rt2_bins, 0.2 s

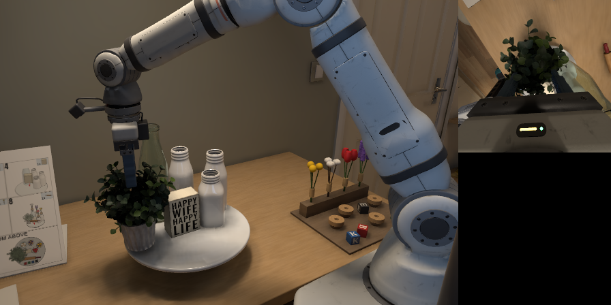R 497 364 266, 0 0 -100, 95 -30 0, 69. Base. Camera -209 559 591, 79 -49 -37, -53 -85 0

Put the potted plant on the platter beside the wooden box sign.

0 129 125 120 128 128 128 118 128 128 128
